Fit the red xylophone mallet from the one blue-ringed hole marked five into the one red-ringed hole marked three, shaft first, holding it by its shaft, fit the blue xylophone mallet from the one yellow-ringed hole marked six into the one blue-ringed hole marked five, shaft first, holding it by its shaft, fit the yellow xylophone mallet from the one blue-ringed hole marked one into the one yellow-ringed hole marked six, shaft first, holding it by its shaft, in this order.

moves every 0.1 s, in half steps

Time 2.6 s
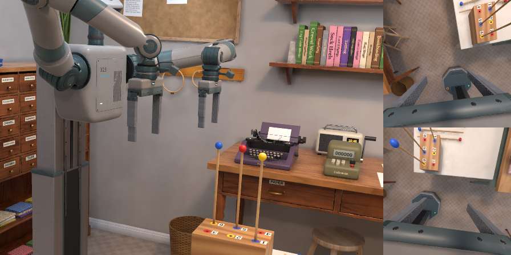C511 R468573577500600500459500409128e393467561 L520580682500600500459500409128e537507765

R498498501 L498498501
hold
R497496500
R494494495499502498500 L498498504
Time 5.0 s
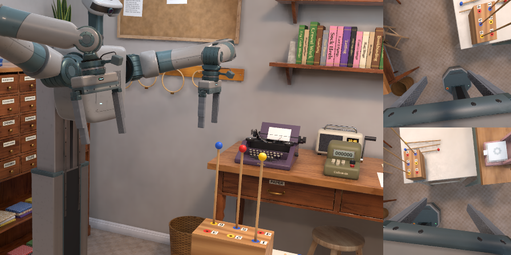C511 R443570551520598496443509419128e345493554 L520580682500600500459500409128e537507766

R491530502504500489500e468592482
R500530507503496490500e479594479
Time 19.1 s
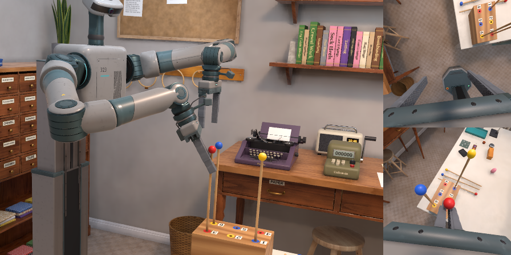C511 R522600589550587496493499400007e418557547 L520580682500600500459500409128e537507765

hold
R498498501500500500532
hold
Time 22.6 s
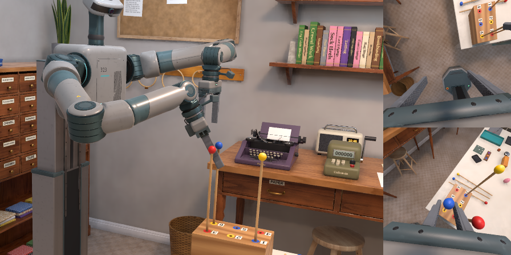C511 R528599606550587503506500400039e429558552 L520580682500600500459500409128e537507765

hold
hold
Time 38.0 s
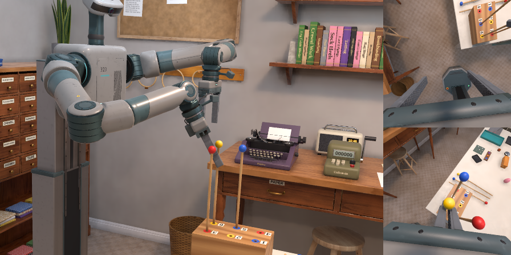C511 R528599606550587503507500400007e429558552 L520580682500600500459500409128e537507765

hold
hold
hold
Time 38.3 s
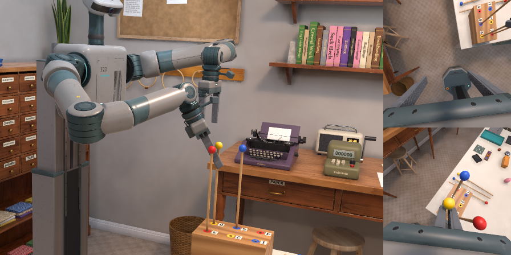C511 R528600606550587503506500400007e429558552 L520580682500600500459500409128e537507765

hold
R498498501500500500532
hold
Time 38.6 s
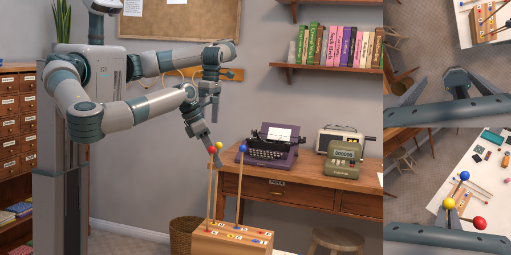C511 R528600606550587503506500400007e429558552 L520580682500600500459500409128e537507765

R498498501
hold
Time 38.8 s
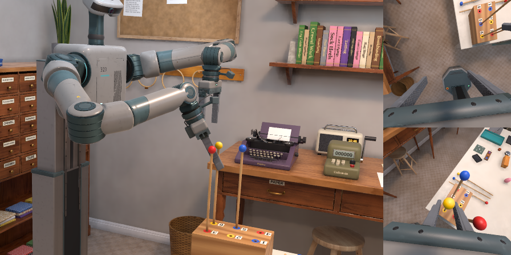C511 R528601606550587503507500400039e429558552 L520580682500600500459500409128e537507765

R494486502
R488468501
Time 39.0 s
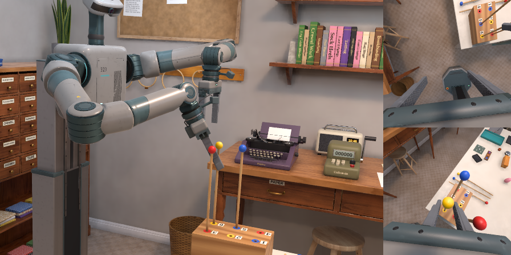C511 R528600606550587503507500400039e429558552 L520580682500600500459500409128e537507765

R483438501
R476408501
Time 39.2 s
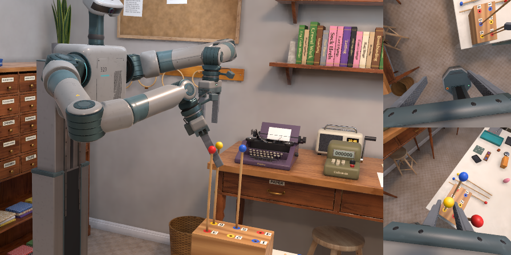C511 R527597605550587503506500400039e429556552 L520580682500600500459500409128e537507765

R467384500
R463372501
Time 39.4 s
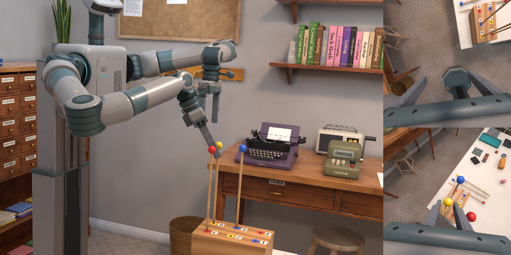C511 R525589605550587503506500400039e429552551 L520580682500600500459500409128e537507765

R454370500
R449372499
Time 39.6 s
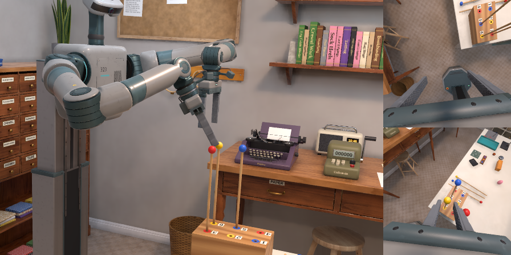C511 R522579605550586503506500400039e428547549 L520580682500600500459500409128e537507765

R443378498
R442386499
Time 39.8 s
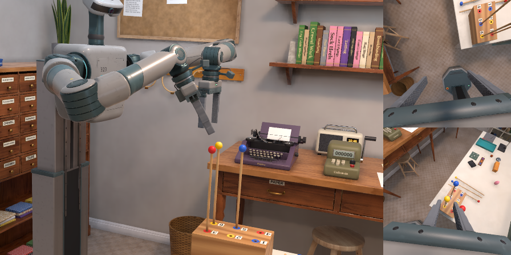C511 R519571605550586503506500400039e427541548 L520580682500600500459500409128e537507765

R444400500
R452418499
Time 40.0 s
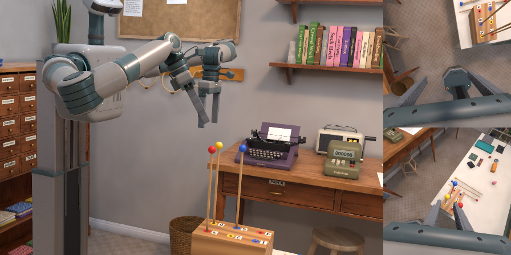C511 R515563605550586503506500400039e426536547 L520580682500600500459500409128e537507765

R464442500
R478466501
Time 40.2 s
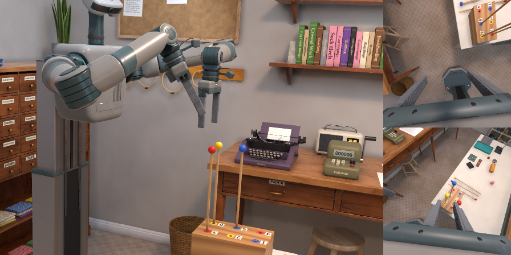C511 R510555605550586503506500400039e424533547 L520580682500600500459500409128e537507765

hold
hold
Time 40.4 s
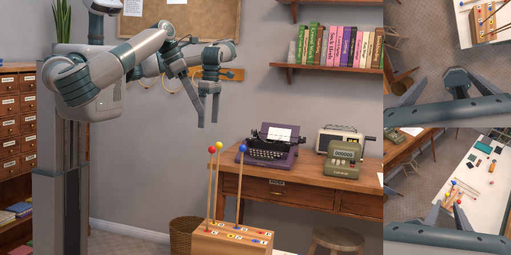C511 R509554604550587503507500400039e424532546 L520580682500600500459500409128e537507765

hold
hold
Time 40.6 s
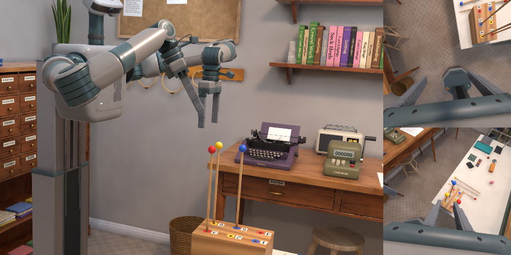C511 R509554604550587503507500400039e424532546 L520580682500600500459500409128e537507765

hold
hold
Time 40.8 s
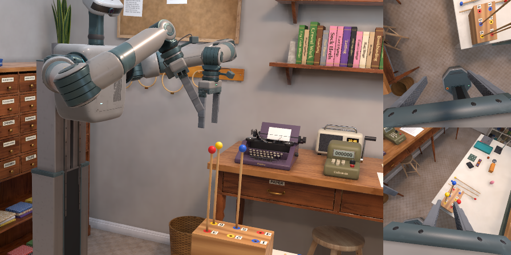C511 R509554604550587503506500400039e424532546 L520580682500600500459500409128e537507765

hold
hold
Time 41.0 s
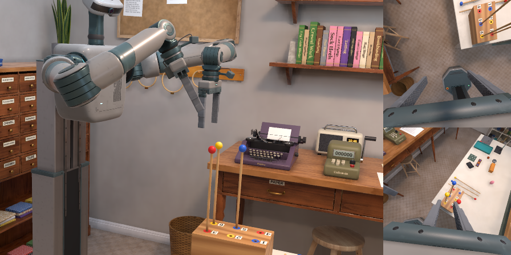C511 R509553604550587503506500400039e424532546 L520580682500600500459500409128e537507765

hold
